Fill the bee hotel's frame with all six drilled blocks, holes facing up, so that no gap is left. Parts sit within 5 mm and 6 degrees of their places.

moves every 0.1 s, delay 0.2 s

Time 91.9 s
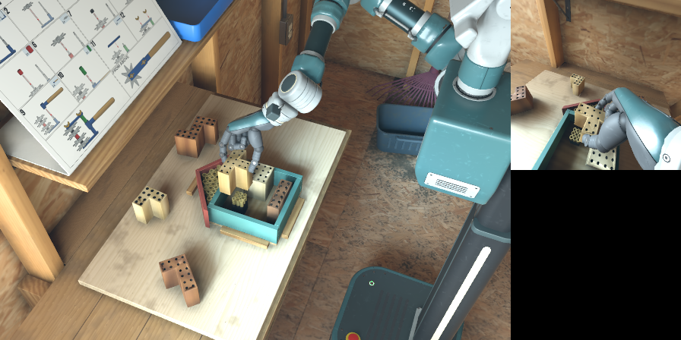C549 R488728456482590460409500541035t517512624i514580625m506545562r490543556l478541551e554659536

hold
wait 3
R501500499501499500500
R501501498502499501500
R501504498502498501500e499499497
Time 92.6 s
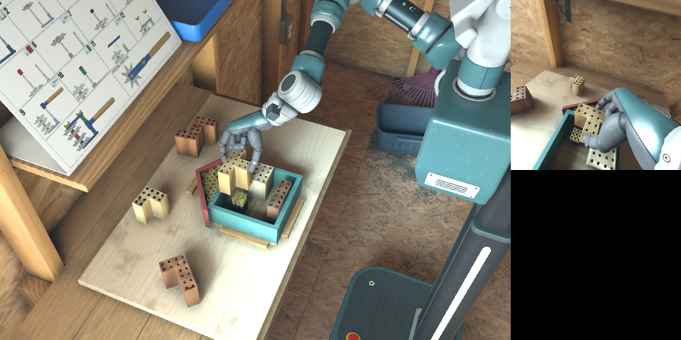C549 R488728456482590460409500541035t515512624i514580625m506545562r490543556l478541551e554659536

R501506498502498501500
R500507498502498501500
R501508498
R501506499500500500500
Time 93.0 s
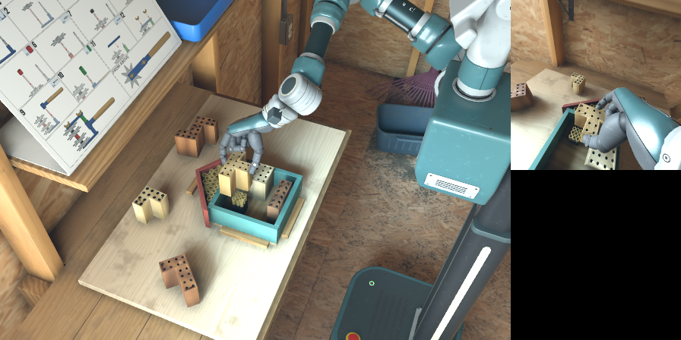C549 R488730456482591462408498538035t515512624i514580625m506545562r490543556l478541551e553658535

R501503500
hold
Rt500532493i505467492
hold
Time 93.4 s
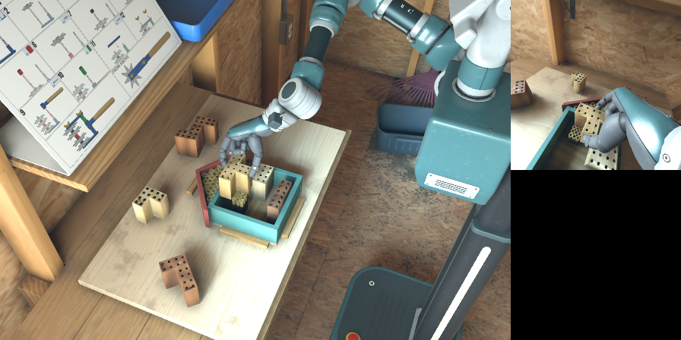C549 R488733456482591462407498538035t515512624i514580625m506545562r490543556l478541551e553660535

hold
R500505499
R500512499
R500520499
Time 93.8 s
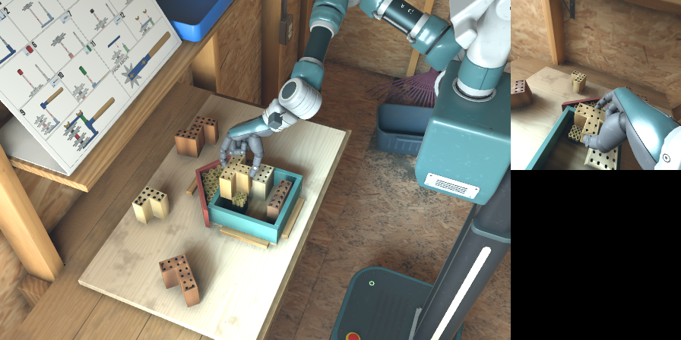C549 R488733456483591462407498538035t514512624i515579625m506545562r490543556l478541551e553660535

R500523499501499500500
R500521500
R500516500500499501500
R500509499
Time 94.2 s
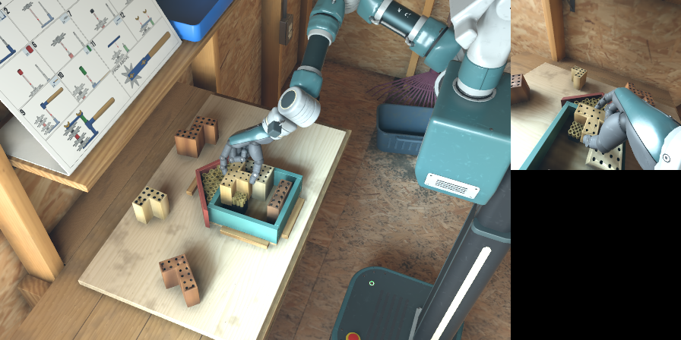C549 R488740456483591462407498537035t515512624i515579625m506545562r490543556l478541551e551665535

R500504499
hold
hold
R500500499t500517498i502483498
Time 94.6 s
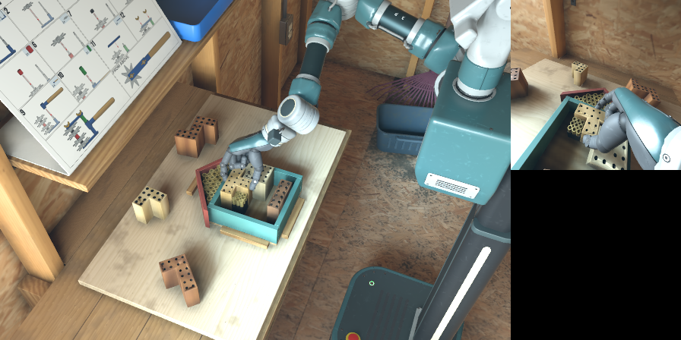C549 R488745456483591462407498537035t515512624i515579625m506545562r490543556l478541551e550669535

Rt500499500i500499500
Ri500501500
Rt500499500i500502500
Rt500499500i500502500
Rt500498500i500503500
R501500499t500494500i500507500m500499504r500500503l500499501
Rt500496500i500505500m500498507r500499504l501498505
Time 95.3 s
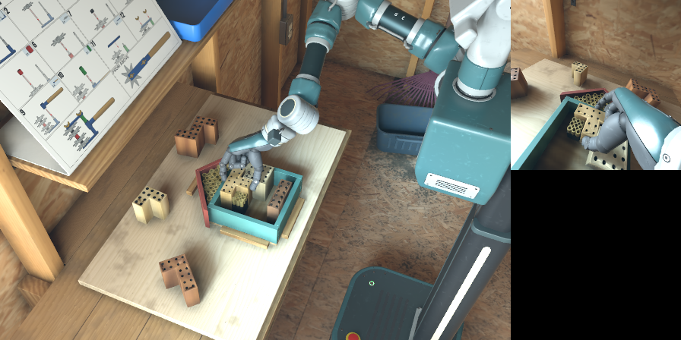C549 R488745456483591462407498537040t515508624i515582626m506545562r490543556l478541551e550669535

Rt500498500m500499508r500498507l500499504
Rt500501500m500499507
Rm500500505r500501503l500500502
Rr500500502
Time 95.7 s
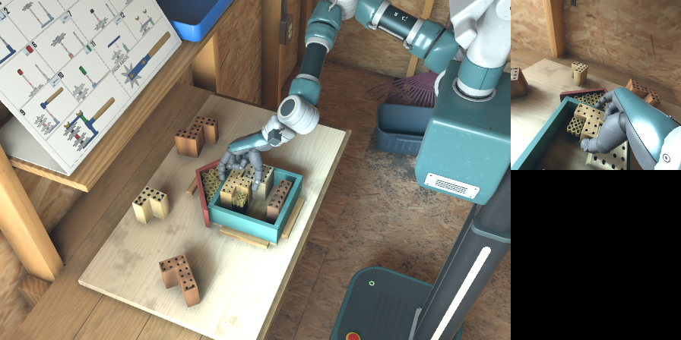C549 R488745456483591462407498537046t515504624i515587626m506544570r490541562l478540555e550669536

Rr500500502l501500502
Rm500500501
R500497499l501500502
R501493499r500499501
R501485498
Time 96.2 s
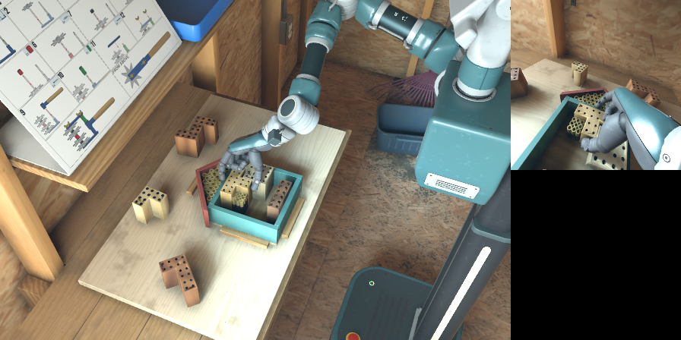C549 R488745456483591462407498537045t515505624i515587626m506543574r490541565l478540558e550669536

R501476498l500499501e505481499
R500471499
R501472499
R501478499
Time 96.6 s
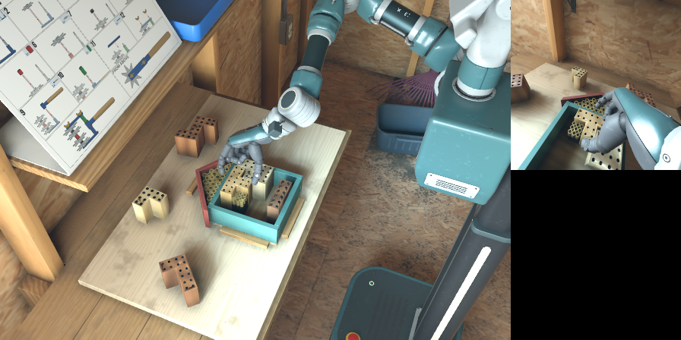C549 R488737456482591462407497537045t515505624i515587626m506543574r490540566l478539559e551665536

R500484498
R500492498
hold
R501499499
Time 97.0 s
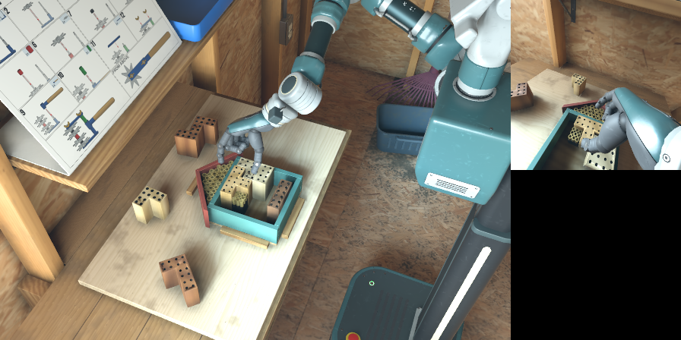C549 R488729456483591462407497537045t515505624i515587626m506543574r490540566l478539559e554658536

hold
hold
R505502500501500501500
R511504502502500503500
R521507505503500506500
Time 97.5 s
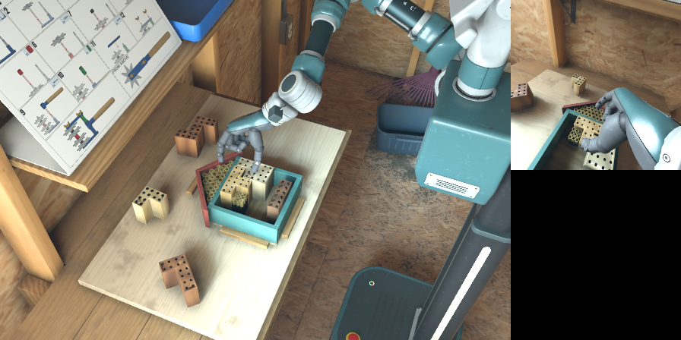C549 R488729456483591462407498537045t515505624i515587626m506543574r490540566l478539559e554658536

R530509508504500509500
R537511510505500511500
R538513510505500512500
R531516508504500510500e499514505
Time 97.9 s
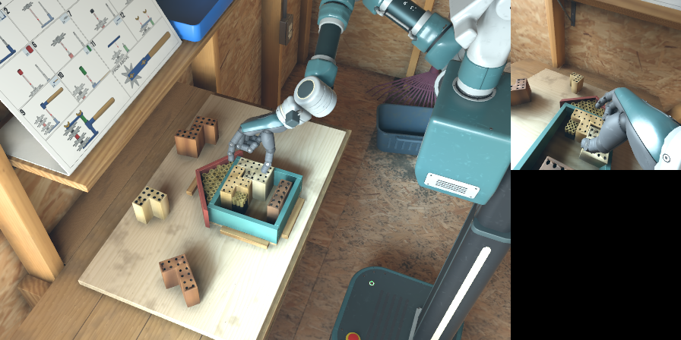C549 R496731459475591466408489536045t515505624i515587626m506543574r490540566l478539559e556659539

R523517505503500507500
R513517501501500504500
R505515499
R500510498
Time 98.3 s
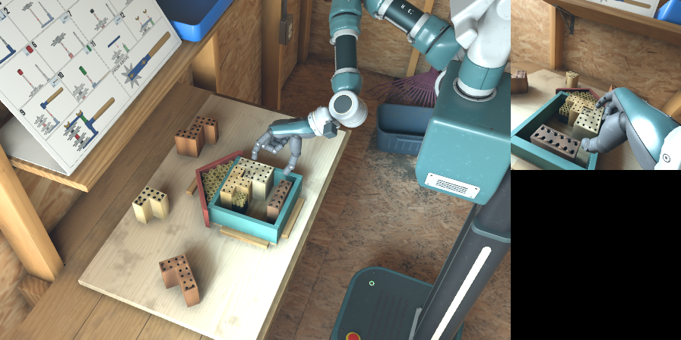C549 R508737463462588471410473535045t515505624i515587626m506543574r490540566l478539559e556665541

R500504499
hold
R501500499
hold
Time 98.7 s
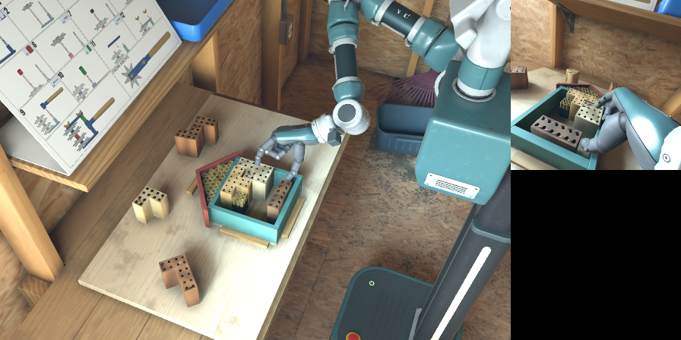C549 R509742463461587470411472535045t515505624i515587626m506543574r490540566l478539559e554669541

hold
R499500496501500500500
R498501493
R498501493
R499500494
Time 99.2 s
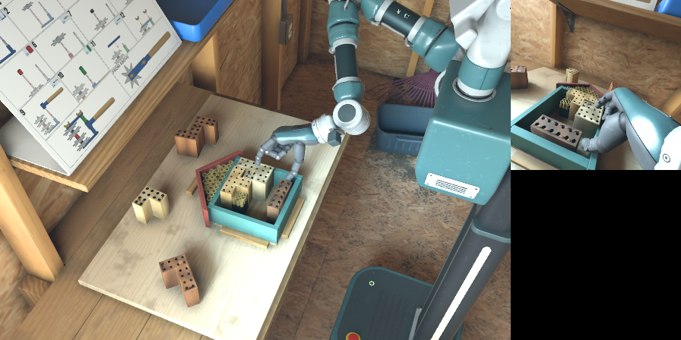C549 R509742463461587471411472535045t515505624i515587626m506543574r490540566l478539559e554669541

hold
R499499498t500501500
R498500501
R496500504
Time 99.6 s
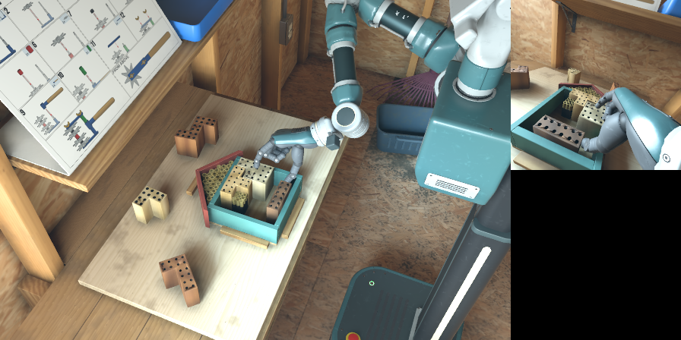C549 R508742461461588471411472535045t515505624i515587626m506543574r490540566l478539559e552669539

R492500506
R488499505
R486499503
R486500501
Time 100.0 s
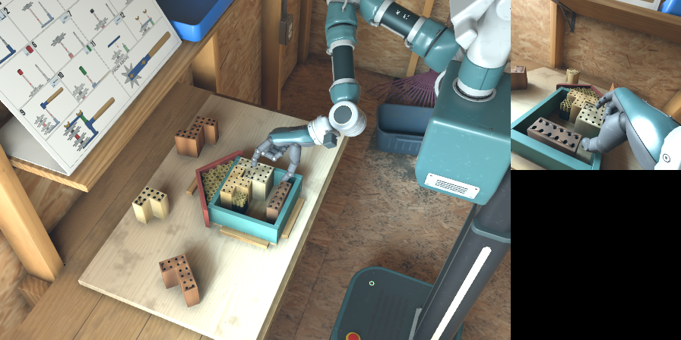C549 R506742462461587471411472535044t515506624i515587626m506543574r490540566l478539559e553669540

R489500500
R492500499
R496499499
R498500500
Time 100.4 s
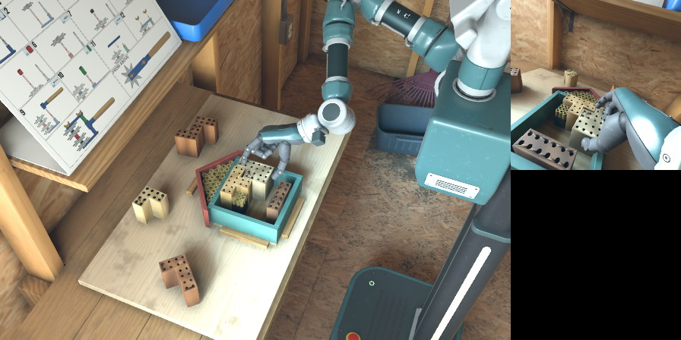C549 R501742464461588471411472535044t515506624i515587626m506543574r490540566l478539559e554669541

R499500500
R500500499
R502497498
R504494497
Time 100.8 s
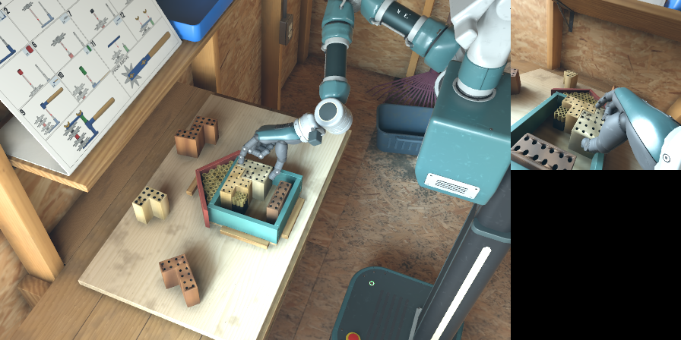C549 R499742464461587471411472535045t515506624i515587626m506543574r490540566l478539559e554669541

R504487496e502488498
R502481496
R499475495
R498473496
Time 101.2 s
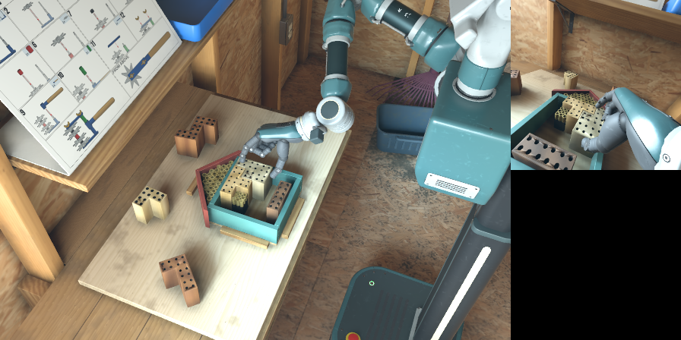C549 R500739464461587471411472535044t515506624i515587626m506543574r490540566l478539559e554667541

R498475497
R498480497
R498489498
R499496498
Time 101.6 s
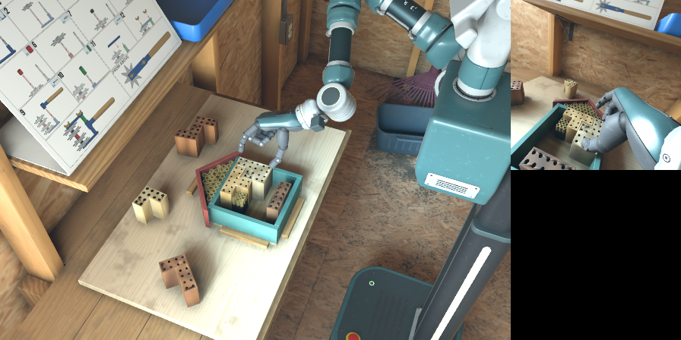C549 R499729462461588471411472535044t515506624i515587626m506543574r490540566l478539559e557659541

hold
hold
B500501500
B499505499
B496512497
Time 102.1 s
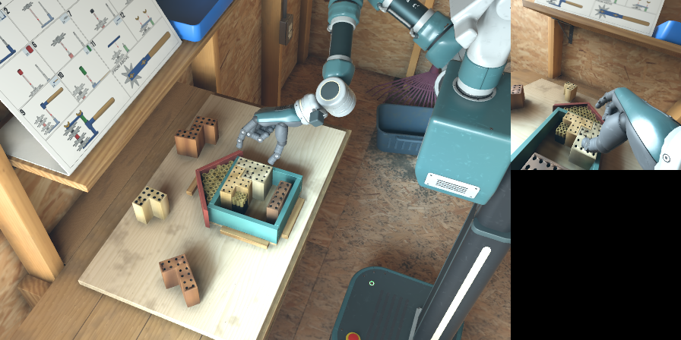C549 R499726462461588471411472535044t515506624i515587626m506543574r490540566l478539559e558657540

B493521495
B491531492
B489539490
R500500498 B487547489
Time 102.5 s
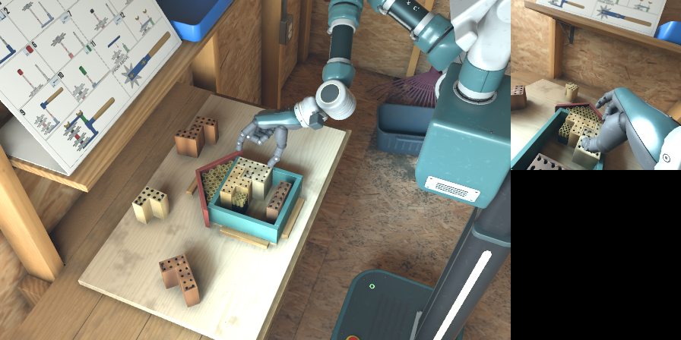C549 R498726459461587471411472536044t515506624i515587626m506543574r490540566l478539559e558657536

B485553488
B483558486
B482562484
B481565483
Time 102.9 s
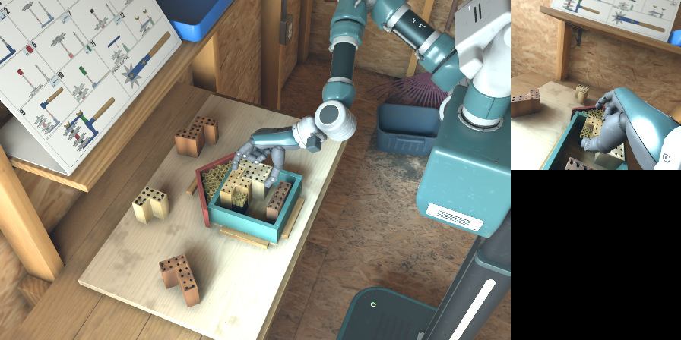C549 R496726443460587473412472539044t515506624i515587626m506543574r490540566l478539559e558657518

B481568483
B481569483
B481569483
B481567483
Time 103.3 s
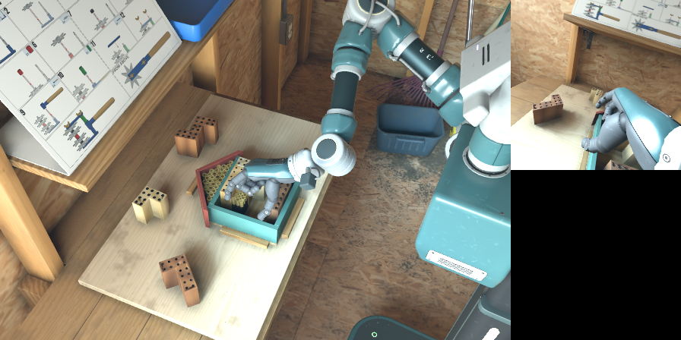C549 R492726420459587475414472543044t515506624i515587626m506543574r490540566l478539559e557657493

B481565484
B482561485
B484556486
B486550488
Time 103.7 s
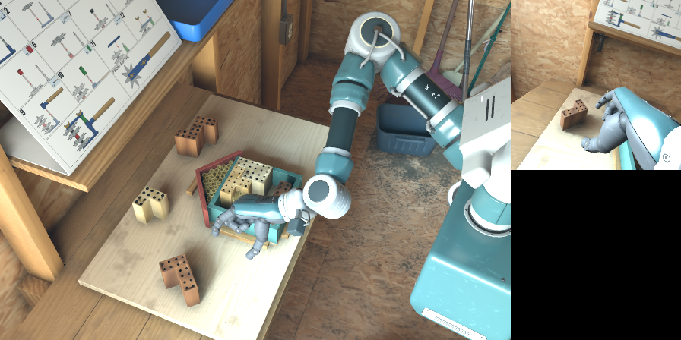C549 R486726397458588477416472547044t515506624i515587626m506543574r490540566l478539559e555657467

B488543489
B490536491
B492528493
B494519495
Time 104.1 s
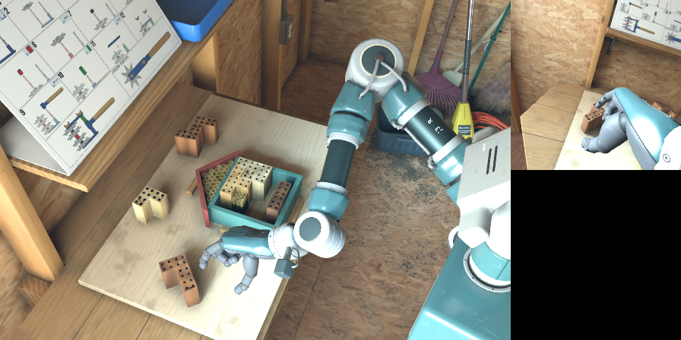C549 R481726379457588479418472550044t515506624i515587626m506543574r490540566l478539559e553657447

B497510498
hold
hold
hold
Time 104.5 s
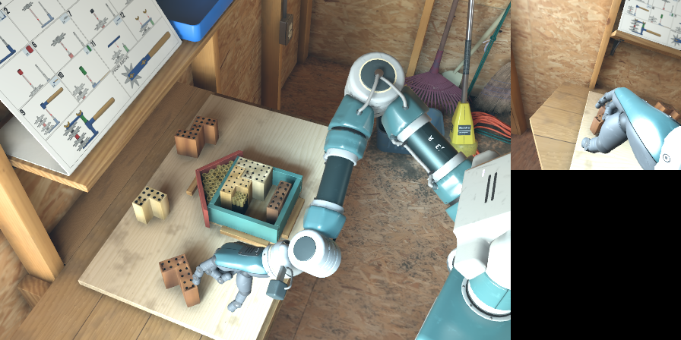C549 R478726372456588479419472551044t515506624i515587626m506543574r490540566l478539559e552657438

hold
hold
hold
hold
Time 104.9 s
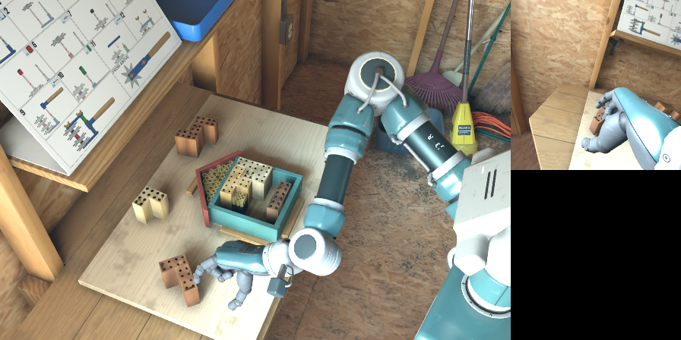C549 R479726373456587479419472551044t515506624i515587626m506543574r490540566l478539559e552657438

hold
R500500504500502500500t500496500i500504500
R500500512499505499500t500491500i500509500
R499501524498510498500t500486500i500513500
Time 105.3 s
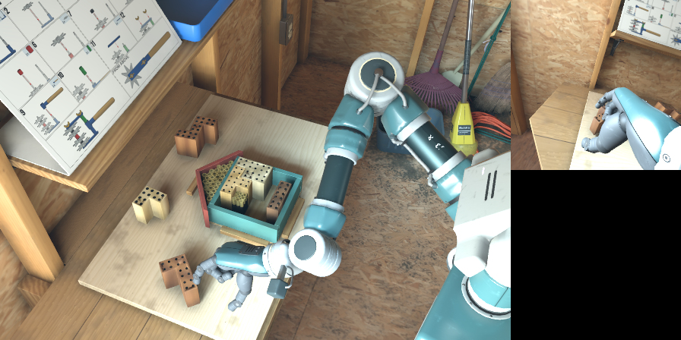C549 R479726373456587479419472551044t515506624i515587626m506543574r490540566l478539559e551657438

R498502535498514498500t500486499i500513499
R497503543497517498500t500490498i500509498
R497503548496518498500
R497502549496519498500e517502512
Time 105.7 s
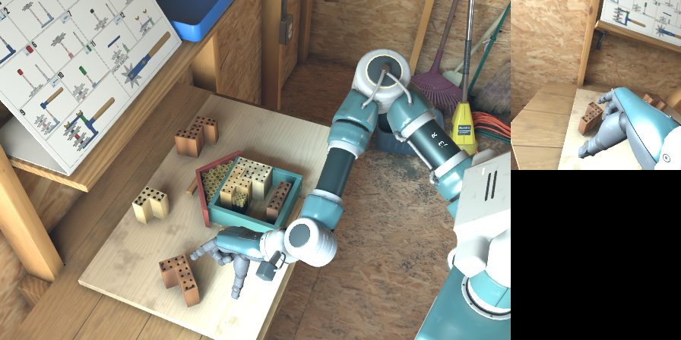C549 R478727385455588484428475564068t515491624i515603625m506543574r490540566l478539559e555658441

R497502549497520498500e514501509
R497502549497520498500e513502508
R497503549496519499500
R497502550496519500500
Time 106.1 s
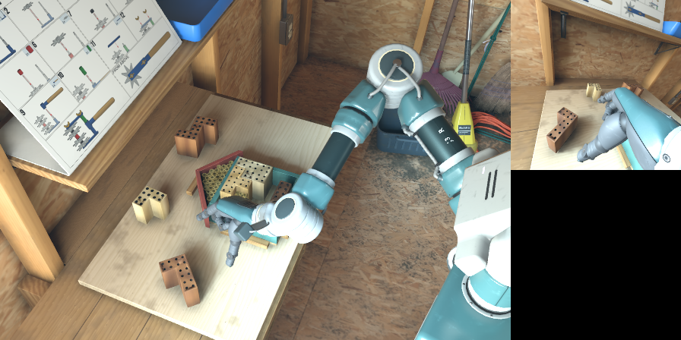C549 R476728406454589491448482583071t515488623i515604624m506543574r490540566l478539559e562659446

R497502549496519500500
R497502548496520500500
R497502548496520500500
R497502549496519500500
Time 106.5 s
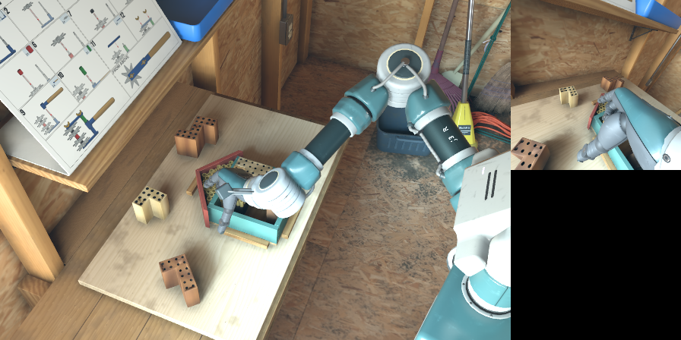C549 R475729428453588498473488595071t515487623i515604624m506543574r490540566l478539559e568662450

R497502549496519501500
R497503549496519501500e498506501
R496504550496519502500e496506500
R494506550497518502500
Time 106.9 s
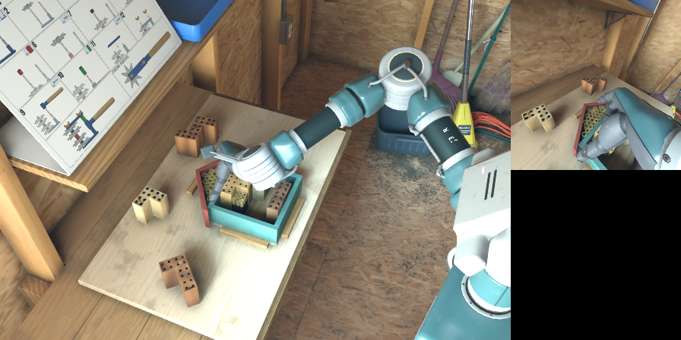C549 R474731450453588505501495600071t515487623i515604624m506543574r490540566l478539559e570665452

R492509550498515502500
R489512546499509501500
R486514543500504501500
R485512539
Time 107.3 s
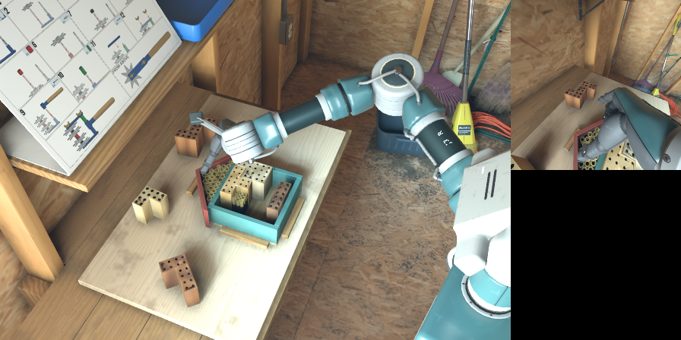C549 R471734472453588512525500597071t515487623i515604624m506543574r490540566l478539559e567668452

R485508537500500500500
R485504535
R485503532
R487502527
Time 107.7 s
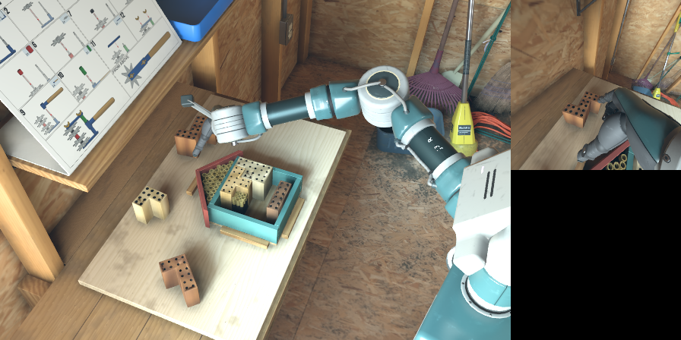C549 R464739489454588512527501596071t515487623i515604624m506543574r490540566l478539559e562675451

R491501521
R495500511
R498499503
hold
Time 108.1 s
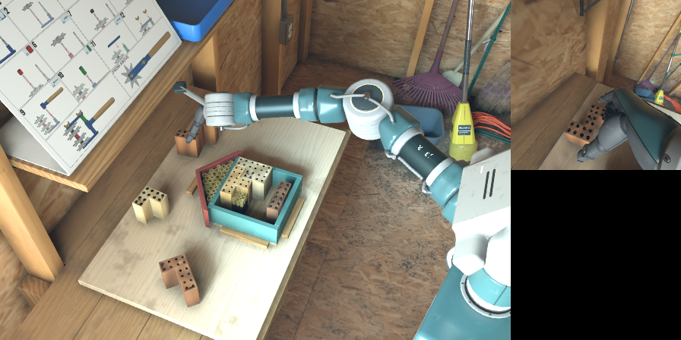C549 R460740501454588512526501596071t515487623i515604624m506543574r490540566l478539559e555680447

R500499499
hold
hold
R501499498
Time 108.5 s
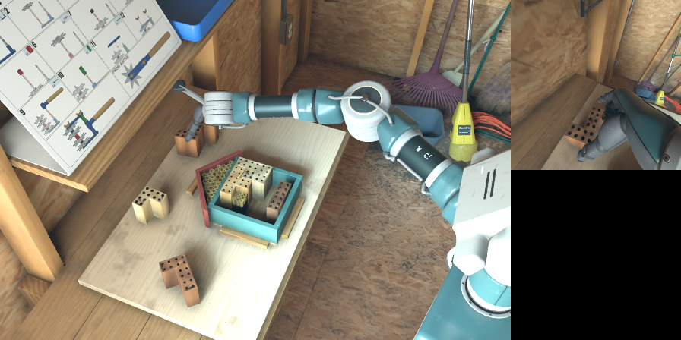C549 R459740502453588512526500596071t515487623i515604624m506543574r490540566l478539559e554681447

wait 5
R501498499
hold
hold
hold
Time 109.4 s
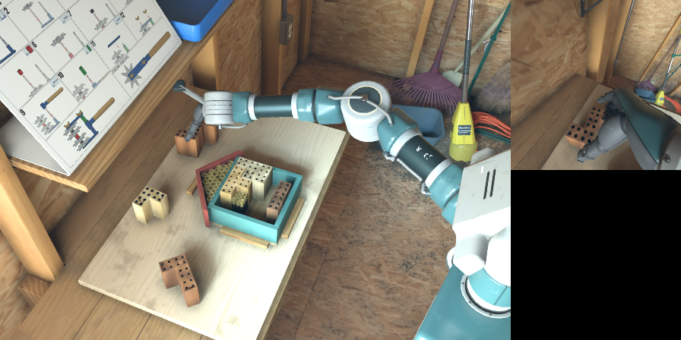C549 R459740502453588512526500596071t515487623i515604624m506543574r490540566l478539559e554681447

hold
R500504501501501500500
R498509503
R498515502
R499516500
R501511499
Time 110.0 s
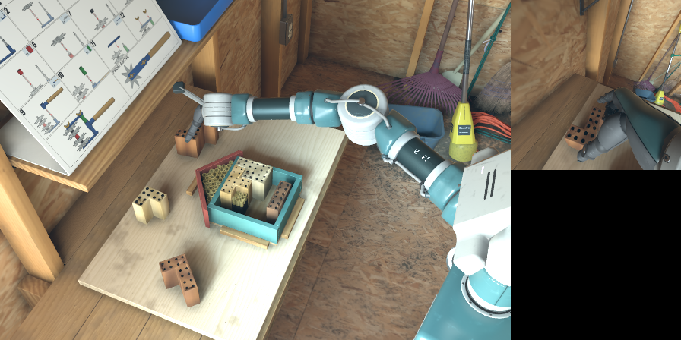C549 R458743503454588513527500596071t515487623i515604624m506543574r490540566l478539559e553683446

R501504498
hold
hold
hold
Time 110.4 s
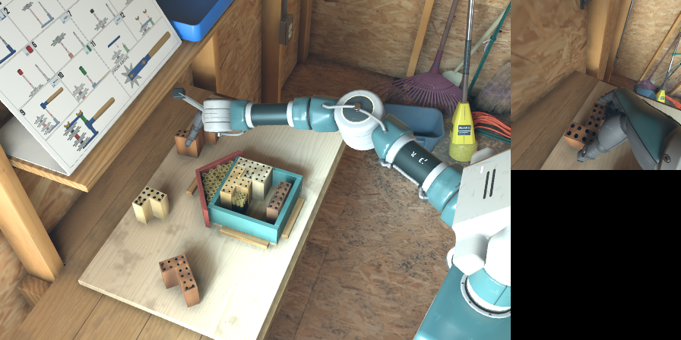C549 R458747503453588513527500596071t515487623i515604624m506543574r490540566l478539559e551686445

hold
Rt500503501i500499500
Rt500510502i500495501
Ri500495501
Ri500499500
Rt500506501i500498500
Rt501520502i500486502m500500497r500501498l501501498
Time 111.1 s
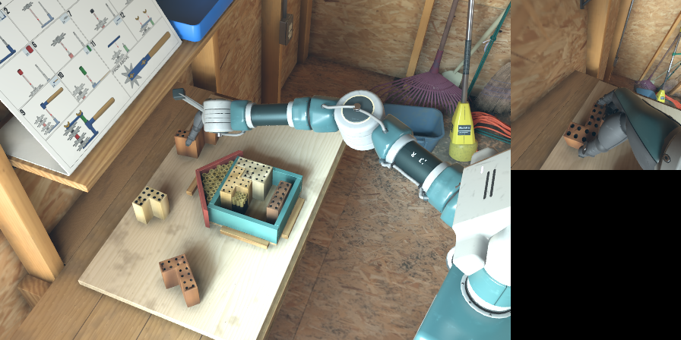C549 R458747503453588513527500596061t515494624i515597626m506543574r490540566l478539559e551686445

Rt502533502i501474502r500500497
R501498499t502537501i501471501m500500497l501501497
R501497499i501473501m500500497r500500497
R501494498m500500497r500500497l501500498
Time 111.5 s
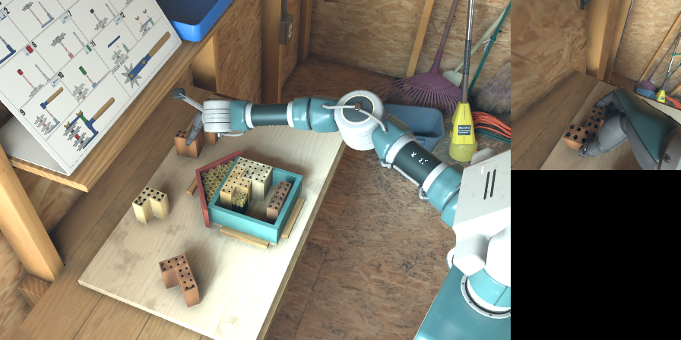C549 R458747503453587514527500596060t515494624i515594627m506543572r490540564l479540558e551686445

R502489496m500500497l500500498
R506484492t502538500m500500497r500500497l500500498
R511485486t501529499i501479499m500500497l500500498
R516487483t501537486i503471485m500500497r500501497l500501498
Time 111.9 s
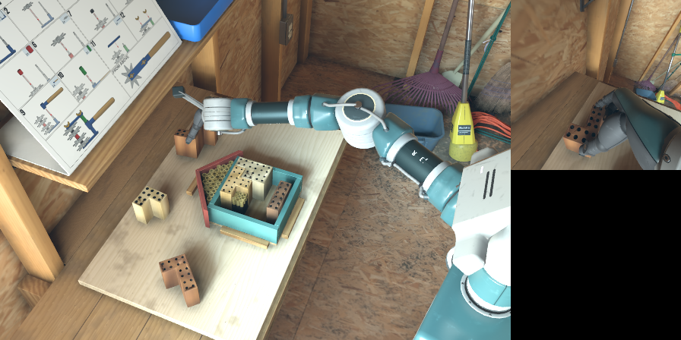C549 R458744503453587514527499596048t515502626i516585628m507544569r490540561l479540555e552684445

R521485477t502542484i505464481m500500497l500501498
R523480474500501500500t502533487i504473484m500501498r500501498l500501498
R522475473t502523491i503480489m500501498r500501498
R519473476t500490504i499505503m500500510r500499508l501498508
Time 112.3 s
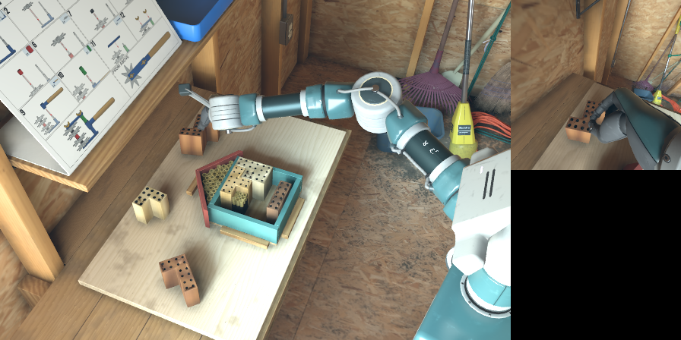C549 R464738496453587514527499596000t516542620i518551622m507544565r490541558l478541553e561677450

R511482485t500494503i499501502r500499509l501498508e511486502
Rt500497503
Rt500502501i500496500
Rt500504500i501496500
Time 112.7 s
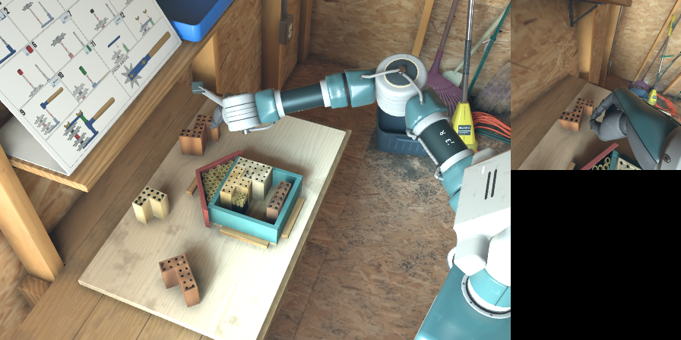C549 R472729488453587514528499596000t515540623i517555625m507543571r490540563l479539558e569669453

Rt501511496i502487496m500500499r500500499l500500499
Rt502520492i504480491m500500497r500500498l500500498
R502500502500498500500t501507497i501492497m500500498
R503503508500496500500t499476503i498524503m499500500r500501500l501500500
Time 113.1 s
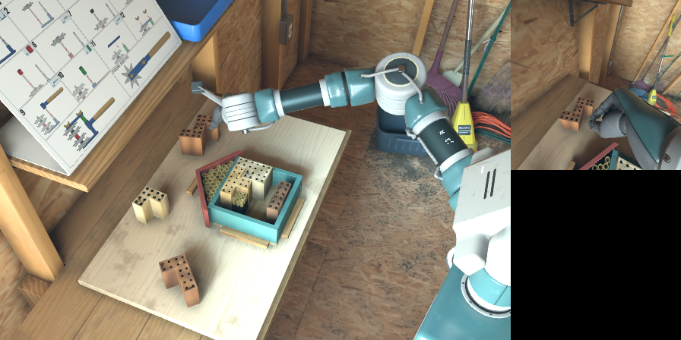C549 R472729488454587514528499596000t515541624i517552626m507544574r490540566l479539559e569669453

R502510518500493500500t499453501i498545501m500500502r500500502l500500502
R499516526500491500500t501452500i499550498m500500502
R488518526500493500500t501465496i500535495
R475517521m500500501
